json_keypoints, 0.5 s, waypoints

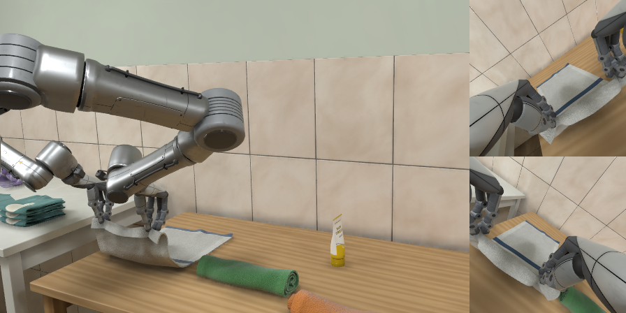R 559 -89 145, 3 7 -100, 100 7 4, 0, tips 17 43 135, 26 56 136, 4 54 135, -11 51 132. L 557 88 145, 4 -8 -100, -100 6 -4, 0, tips 17 -42 135, 26 -56 136, 9 -57 136, -11 -52 132. Base. Camera -472 -1025 592, 83 52 -19, 53 -85 -5
{"right": {"points": [554.5, -98.0, 264.7, 548.7, -90.1, 144.6, 568.6, -88.8, 145.4], "thumb": [17.2, 42.8, 134.9], "index": [26.4, 55.6, 136.2], "middle": [4.5, 54.3, 134.8], "ring": [-11.3, 51.3, 131.7]}, "left": {"points": [552.9, 97.2, 264.2, 547.2, 88.8, 144.2, 567.2, 87.6, 145.0], "thumb": [17.1, -42.2, 135.0], "index": [25.6, -56.5, 136.3], "middle": [9.3, -57.0, 135.9], "ring": [-11.0, -51.6, 131.6]}, "base": [0.0, 0.0, 0.000]}

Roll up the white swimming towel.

{"right": {"points": [492.6, -97.9, 200.0, 477.0, -90.2, 80.8, 496.9, -88.7, 80.0], "thumb": [23.5, 86.1, 109.5], "index": [18.3, 29.8, 123.0], "middle": [5.4, 42.5, 128.1]}, "left": {"points": [490.7, 96.5, 200.0, 475.0, 88.7, 80.9, 494.9, 87.3, 80.0], "thumb": [24.1, -87.2, 109.0], "index": [19.3, -31.1, 123.0], "middle": [5.8, -42.2, 128.0], "ring": [-11.0, -52.0, 131.6]}, "base": [0.0, -0.1, 0.000]}
